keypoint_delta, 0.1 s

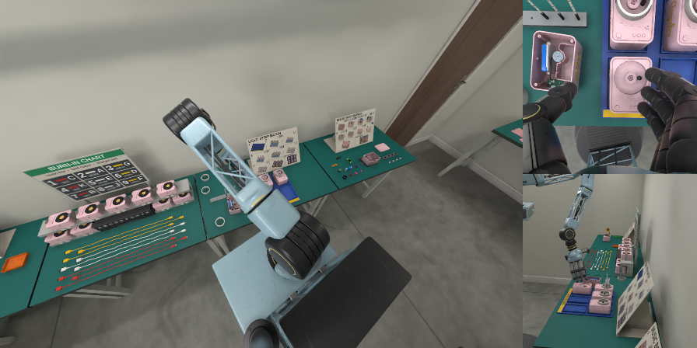R -68 1026 561, -13 93 35, 94 1 34, 97, tips 0 -62 176, 30 59 178, 0 59 178, -30 59 178. Camera 1935, 0 80 60, 100 0 0

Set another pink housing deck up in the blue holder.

R447496497500503502512502494t500500501i500500500m500500500r500500500
